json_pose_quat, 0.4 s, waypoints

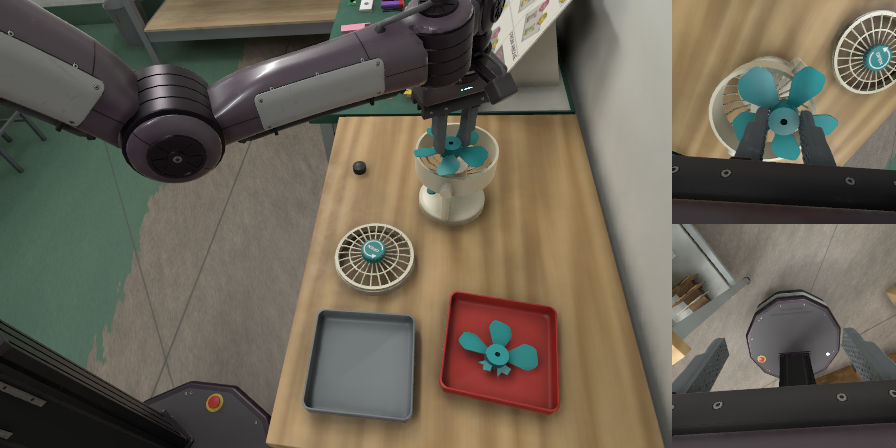R 375 22 935, 0 0 -100, 0 -100 0, 110. L 300 684 981, -1 0 -100, -60 -80 1, 29. Base. Camera 518 230 1436, -46 41 -79, 78 61 -14
{"right": {"position": [0.375, 0.022, 0.935], "rotation": [0.001, 1.000, 0.000, -0.001], "gripper": 0.110}, "left": {"position": [0.300, 0.684, 0.981], "rotation": [0.003, 0.949, -0.316, -0.002], "gripper": 0.029}, "base": [0.000, 0.000, 0.000]}

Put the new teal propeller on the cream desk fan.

{"right": {"position": [0.374, 0.021, 0.935], "rotation": [0.000, 1.000, 0.000, -0.001]}, "left": {"position": [0.296, 0.718, 0.972], "rotation": [0.001, 0.967, -0.256, -0.003], "gripper": 0.000}}
